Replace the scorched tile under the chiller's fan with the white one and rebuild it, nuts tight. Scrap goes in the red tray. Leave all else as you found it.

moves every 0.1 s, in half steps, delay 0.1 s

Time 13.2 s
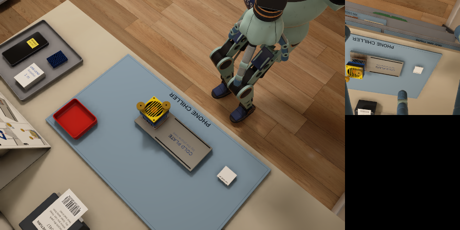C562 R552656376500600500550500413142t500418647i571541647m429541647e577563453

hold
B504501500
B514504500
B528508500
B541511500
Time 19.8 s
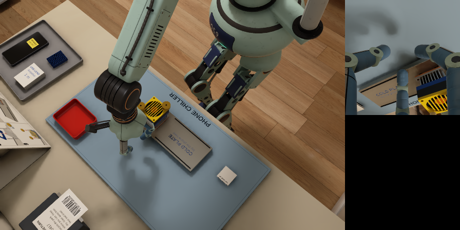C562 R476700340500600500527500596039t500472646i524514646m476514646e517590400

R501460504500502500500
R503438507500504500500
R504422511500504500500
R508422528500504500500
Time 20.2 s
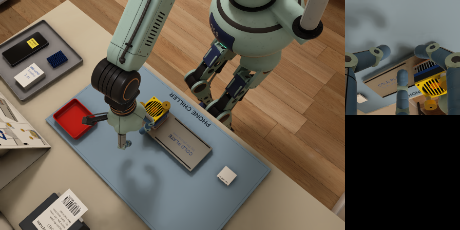C562 R476687342500600500529500596039t500472646i524514646m476514646e520583405

R513434550500506500500
R518460566
R519486570502504498500
R515500559
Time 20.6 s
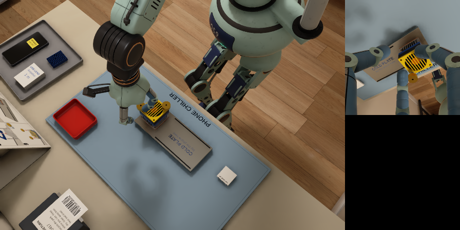C562 R480678355500600499532501595039t500472646i524514646m476514646e525572415

R511502543502502500500
R507500524
hold
hold
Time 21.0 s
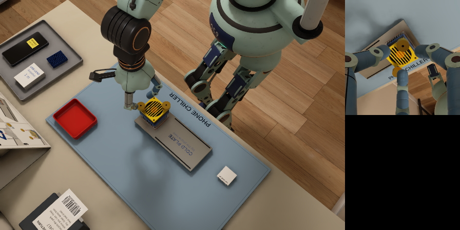C562 R481678361500600500533500594039t500472646i524514646m476514646e527569419

hold
R500520500500512500500
R502540500500524500500
R502546500500518498500
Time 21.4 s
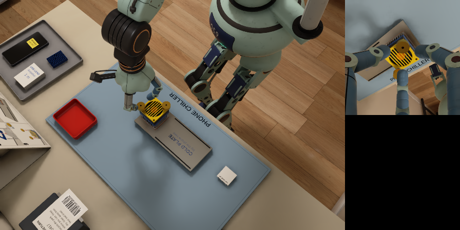C562 R481683361500600500542500591039t500472646i524514646m476514646e525571417

R500542500
R500534500
R500522500
R500512500
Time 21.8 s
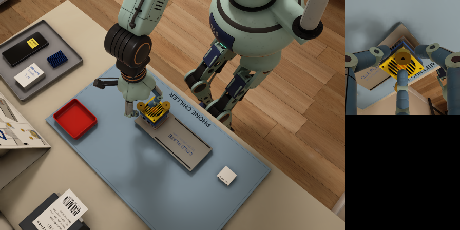C562 R482690361501600500544499590039t500472646i524514646m476514646e523574415

hold
R500500500
hold
Rt500504500i496498500m504498500
hold
Rt500504500i496498500m504498500
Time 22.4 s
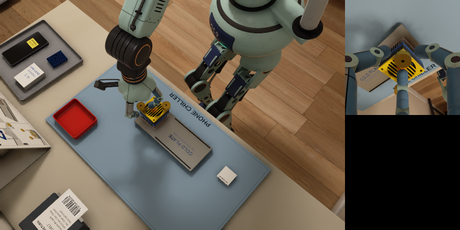C562 R482691361500600500544500590034t500475646i522513646m478513646e523574415

R500500500500498502500t500504500i496498500m504498500
Rt500504500i496498500m504498500
R500500500t500504500i496498500m504498500
Rt500504500i496497500m504497500
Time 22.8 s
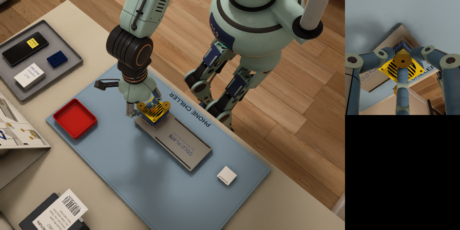C562 R482690361500600500543500590024t500480646i517510646m483510646e523574415

R500500500500498498500t500504500i496497500m504497500
R500500500500490498500t500504500i501500500m499500500
R500500500500452500500t500503499i496497498m504498498
R500502500500412500500t500509495i487492493m513493493
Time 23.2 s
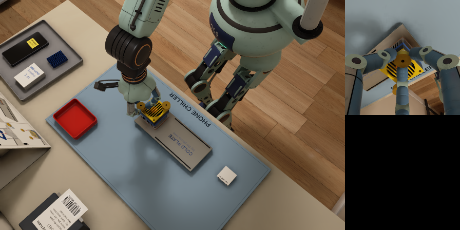C562 R481690361500600500528500596022t500482647i517510647m483509647e523574415

R500500500500394500500t500515492i479488488m521489488
R500500500500390500500t500516491i479487487m522489487
R500500500500390500500m523492488
R500498500500390500500i483482487m523497488
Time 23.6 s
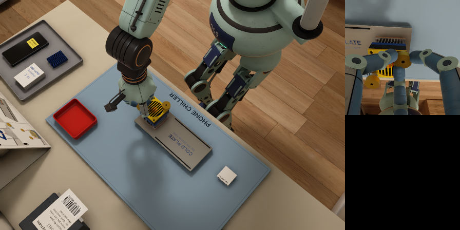C562 R482691361500600500448500586017t500484645i511514646m483501645e523574414

R500498500500390500500i486479488m524501489
R498498502500388500500i489475488m525504489
R498498502500386500500i490474488m526505489
R498498500500386500500
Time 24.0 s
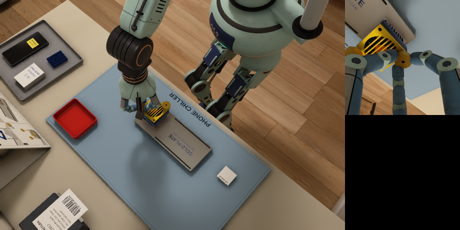C562 R482691362500600500402500519017t500484645i514511646m485504645e523574415

R499500496500388500500
R499500494500390500500i481481486m521499489
R499500494500388500500
R501498494500388498500
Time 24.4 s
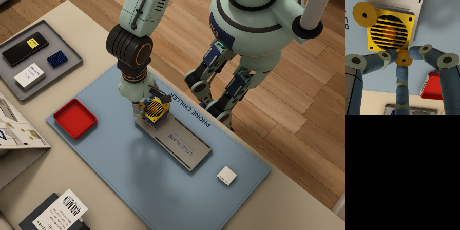C562 R481691362499600500421500439017t500484645i518507647m488507645e523573415

R503498495500388498500
R503498495500388500500
R505498495500390500500i479484486m520499490
R505498497500390500500
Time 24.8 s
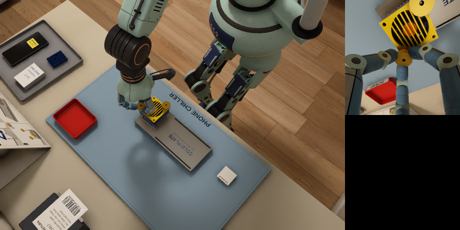C562 R481691361500600500494500400017t500484645i518507647m488507645e523574415

R507498497500390500500
R506498499500388500500
R506498499500390500500i478485486
R506498501502388500500
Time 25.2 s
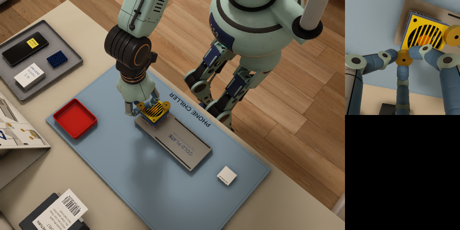C562 R481690361500600499571500429017t500484645i518507647m488508645e523574415

R505498503502390500500
R505498503500390500500
R503498503500388500500
R503498505500388500500t500514493i477486485
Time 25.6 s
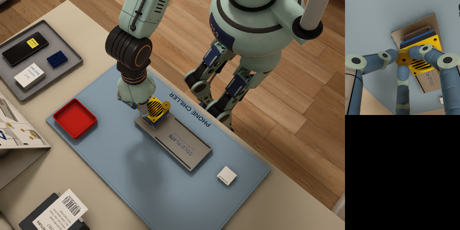C562 R481690360500600500600500506017t500484645i518508647m488508645e523574414

R501498504502390500500
R501500504502398500500
R499498504500436500500t501514493m518497490
hold
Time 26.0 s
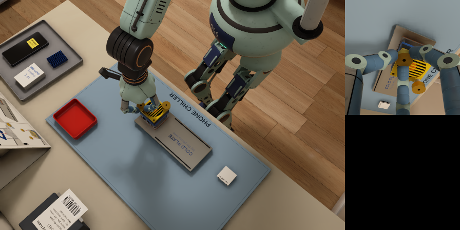C562 R482690361500600500573500568017t500484645i518508647m488508645e523574414

hold
R497500503500500500500
hold
hold
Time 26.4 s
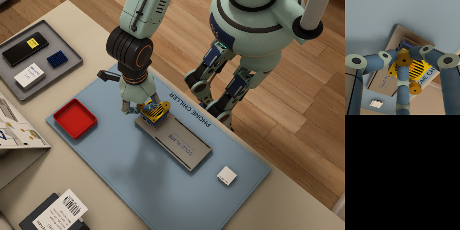C562 R482690361500600500572500570017t500484645i518509647m487508645e523574414

Rt501510496i482489490m513496494
Rt500503498i493496497m505499498
R497498503t500499500i501500500m499501500
Rt500497500i503501500m498502500
Rt500496500i505502500m497503500
Rt500493500i505503500m494504500
Rt500494501i502502500m494504500
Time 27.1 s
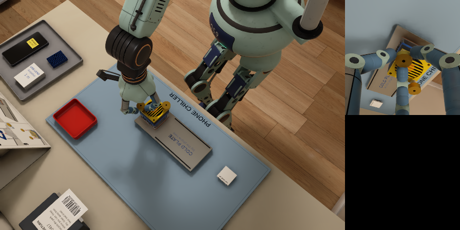C562 R481690361500600500572500570026t500480646i521510647m483510646e523574415

hold
R500500500500508500500i499501500m498501501
R500492500500546500500
R500486500500588500500
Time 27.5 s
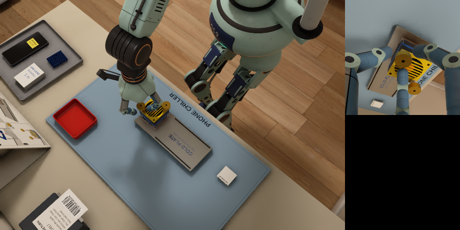C562 R481690361500600500577500564034t500475647i522512647m478513646e523573415

R500482500500604500500
R502482500500608500500
R506484501500610500500
R508488500500608500500
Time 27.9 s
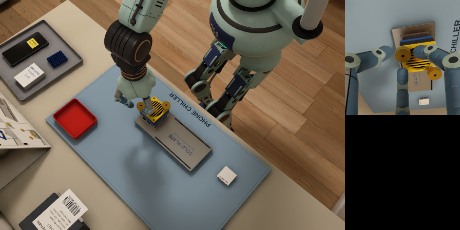C562 R482686361500600500599500490034t500475647i522513647m478513647e525572416

R513492499500606500500
R516496500500608500500
R518500500500608500500
R518500500500610500500
